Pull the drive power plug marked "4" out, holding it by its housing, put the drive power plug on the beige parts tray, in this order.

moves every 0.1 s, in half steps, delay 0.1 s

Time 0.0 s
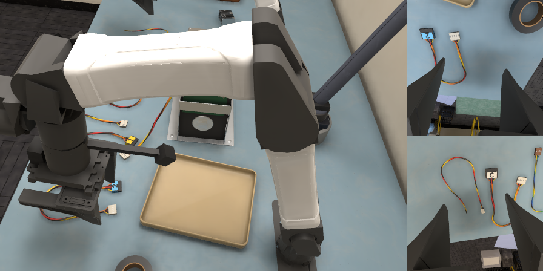C549 R482632472501600499494499400075 L475634326501600501496502400075

hold
L502494501
L504482504501500503500
L515464519500500509500
L530440538502500514500
L551414564501500525500
L577396592501500534492
L598398607502498541500
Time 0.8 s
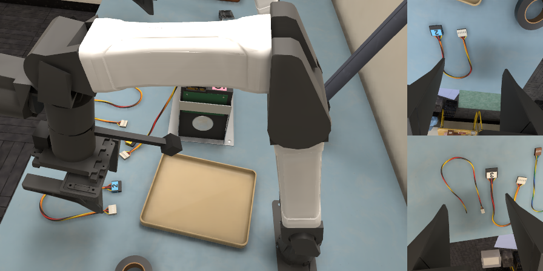C549 R482632472501600499494499400075 L476629331495600502494502400075

L609412613501494543486
L608434610501490547500
L597452609501486552489
L587466613501482556500
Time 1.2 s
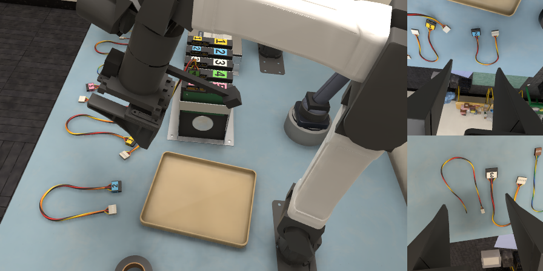C549 R482632472501600499494499400075 L493616348475597505487502401047

L579472618503480560489
L574478620505478561500
L570482623505474561495
L564490622507472557500
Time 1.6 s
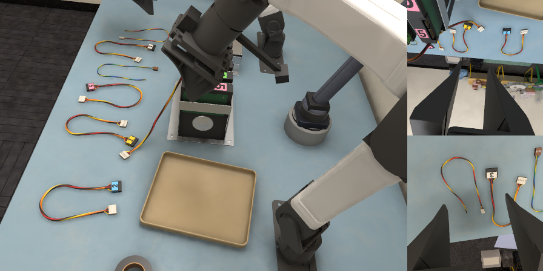C549 R481632472501600499494499400075 L508612367453588508482500402030

L553496618508472555500
L532506610505472547500
L512504600507474539500
L495496578508476533500
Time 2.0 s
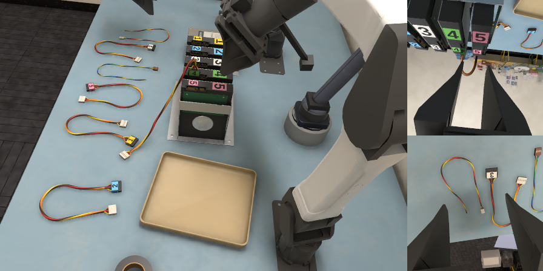C549 R481632472501600499494499400075 L519613385436576508485497401029

L481492555509480527500
L478490534
hold
hold
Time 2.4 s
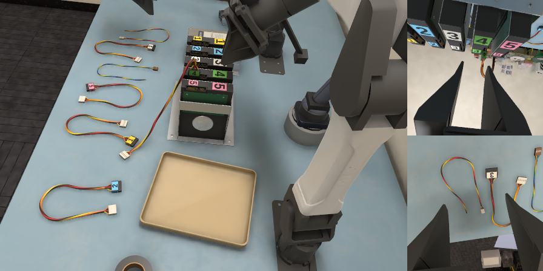C549 R482632472501600499494499400075 L518614393428570504492498400029

hold
L490488511
L486492506
L478498500
L466508492504496502500
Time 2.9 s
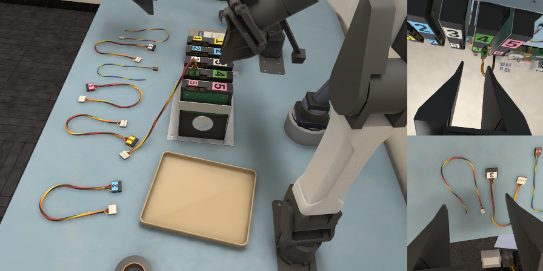C549 R482632472501600499494499400075 L517614393427569503494498400029

L454520486503496499500
L445530477501496498500
L445532479502498496500
L454528488504502496500
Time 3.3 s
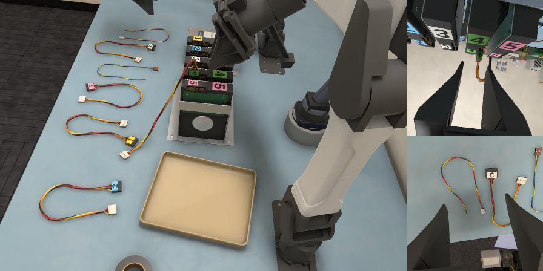C549 R482632472501600499494499400075 L512618390427569499498497400029

L464524500506504496500
L475518505
L483512507
L491504509505504498500
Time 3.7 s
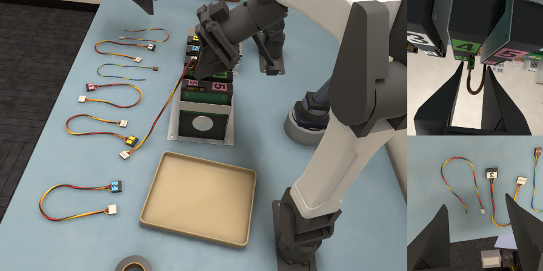C549 R482632472501600499494499400075 L506621388428570498499497400029

L495500506505504498500
hold
hold
L499498502503502499470
hold
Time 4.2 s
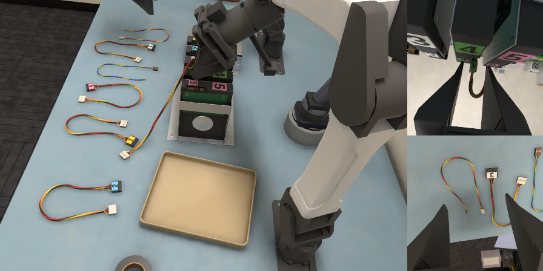C549 R482632472501600499494499400075 L505622389428570500498498400029

hold
hold
L499496497
L496478498504500502500
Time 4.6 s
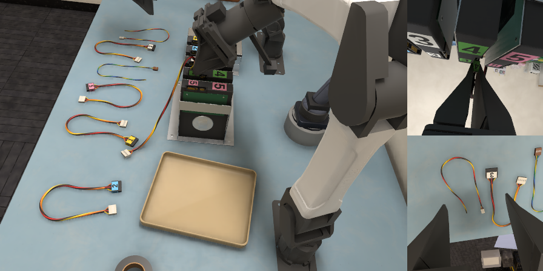C549 R482632472501600499494499400075 L505622390429570500498499400006

L494458504507498508500
L489440508513498511500
L486424515517496515500
L480412517522496518500
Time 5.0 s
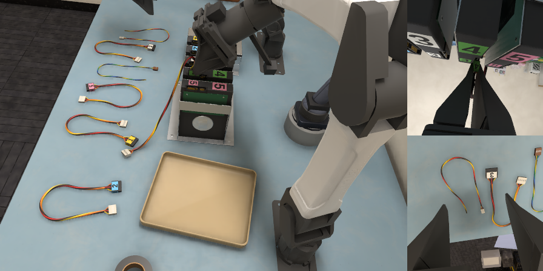C549 R481632472501600499494499400075 L505622390429570501498499400006

L476398521525494522500
L470390523529494526500
L470396525529494526500
L478426513521496520500
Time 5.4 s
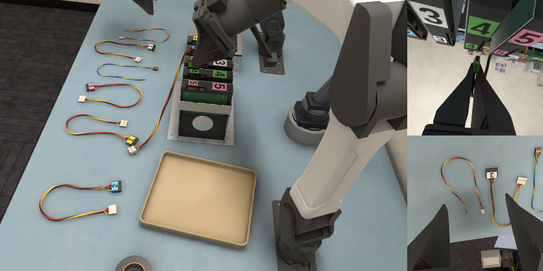C549 R482632472501600499494499400075 L504616392426568504499504400006

hold
hold
hold
hold
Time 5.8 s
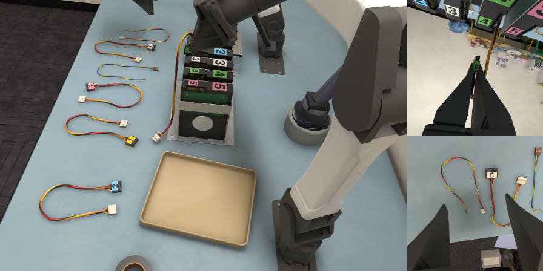C549 R482632472501600499494499400075 L503611392423564506500509400006

L483466498
L476468486
L467470459
L462478429508500506500
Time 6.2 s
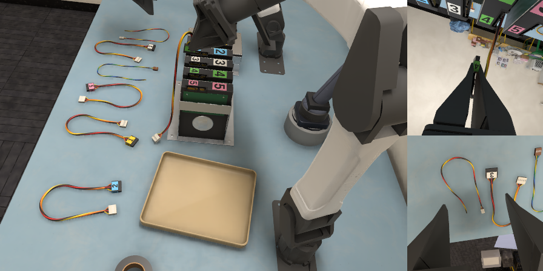C549 R481632472501600499494499400075 L502610392423563507500510401006

L464494393503506499500
L474510373496512491500
L492526369493522483500
L509540370489530477500
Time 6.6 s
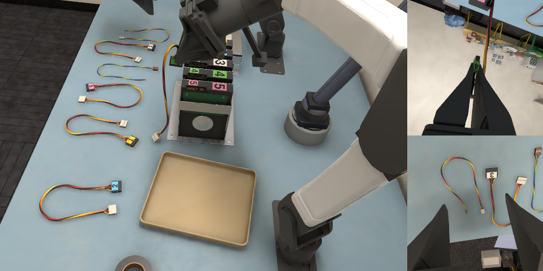C549 R482632472501600499494499400075 L496609376423563505503512401006

L530556378488536471500
L547572389486542466500
L560592407485544463500
L569610420485544463500
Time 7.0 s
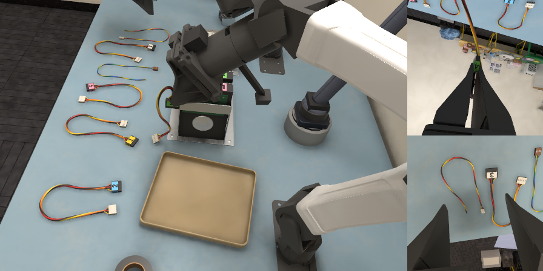C549 R482632472501600499494499400075 L498615356431572506497506400006

L575626439485542463500
L572634455488540467500
L562630475491534473500
L546618489496528482500
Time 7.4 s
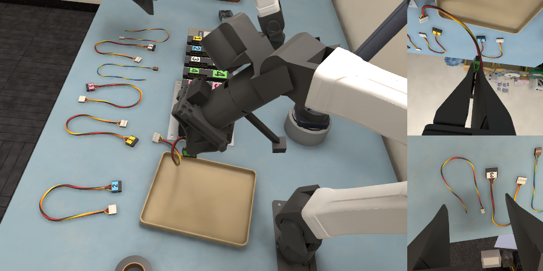C549 R482632472501600499494499400075 L508632345446584509484500401006

L530604499
L513590504
L504574509
L496562512
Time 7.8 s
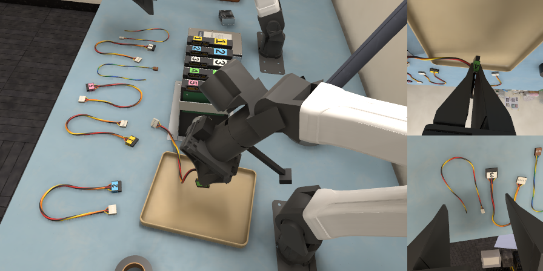C549 R482632472501600499494499400075 L515649343455589510476498403006

L492546516
L489534517
L489522517505504507500
hold
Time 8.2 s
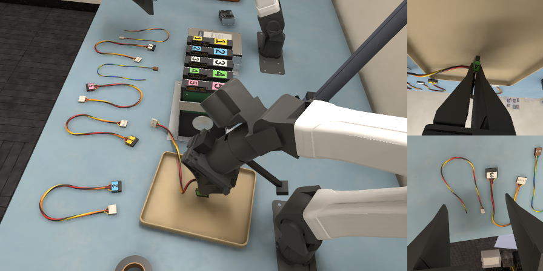C549 R482632472501600499494499400075 L515655343453588511475499403006

L495510511
hold
hold
hold
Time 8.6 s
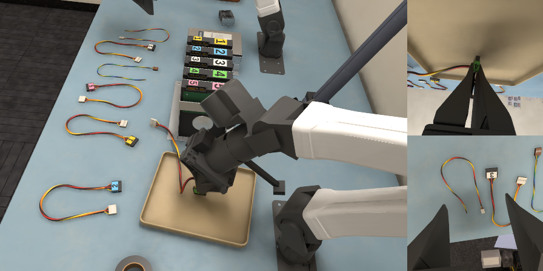C549 R482632472501600499494499400075 L514656344452587512475500403006

hold
L503510504500502500540
L503510504500502500540
L503510504500502500540
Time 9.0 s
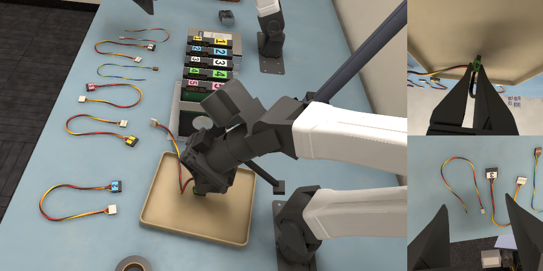C549 R482632472501600499494499400075 L514656344452587512475500403021

hold
hold
hold
L504508502
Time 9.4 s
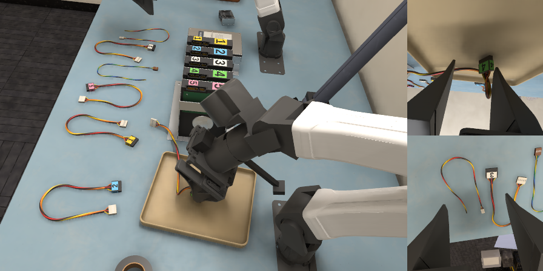C549 R482632472501600499494499400075 L514656345452587512475500403050

L506500501
L508488502
L511466501
L513440500500500500511
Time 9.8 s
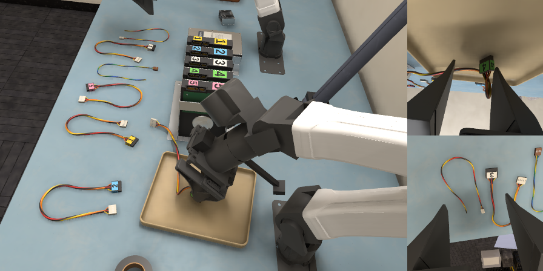C549 R482632472501600499494499400075 L514656345452587513474500403050

L512404499
L506376501502498501511
L504370497
L505386489497496496504
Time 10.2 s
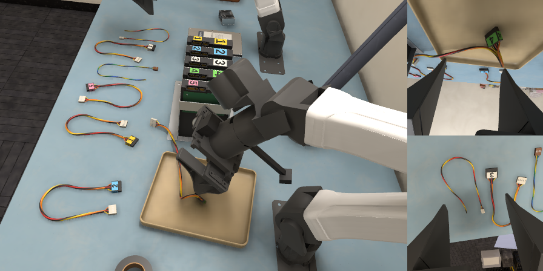C549 R482632472501600499494499400075 L514644346450585515473501404071

L510416485
L513448482
L513474482492498489500
L513488484
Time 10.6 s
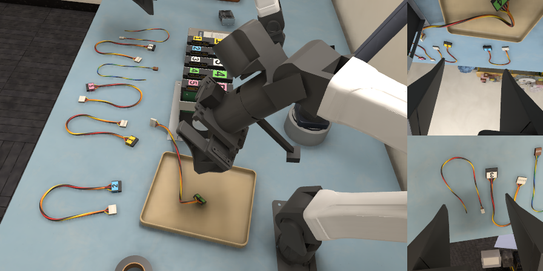C549 R482632472501600499494499400075 L513631346449585515474501404075

hold
hold
hold
hold
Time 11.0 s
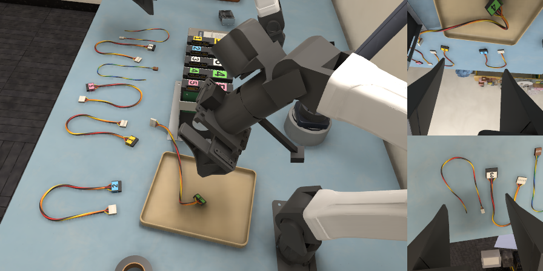C549 R482632472501600499494499400075 L515631344452587513474500403075

hold
hold
hold
hold
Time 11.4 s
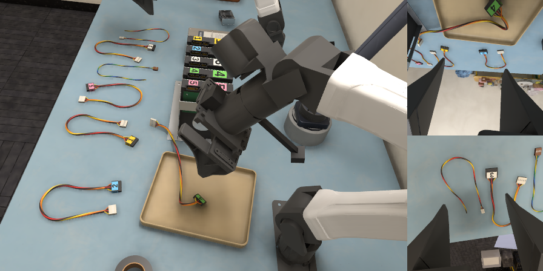C549 R482632472501600499494499400075 L515631344452587513474500403075

hold
hold
hold
hold
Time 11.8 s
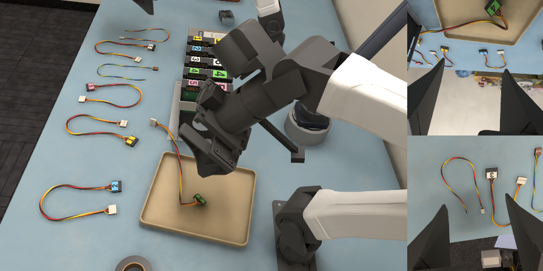C549 R482632472501600499494499400075 L515631344452587513474500403075

hold
hold
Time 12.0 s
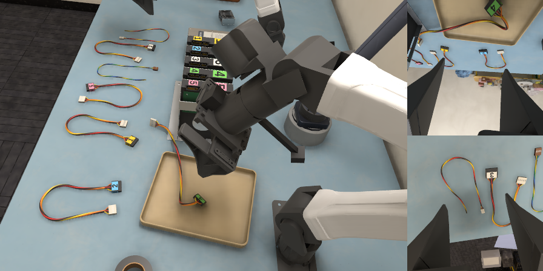C549 R482632472501600499494499400075 L515631344452587513474500403075

hold
hold
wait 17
L499490497
done
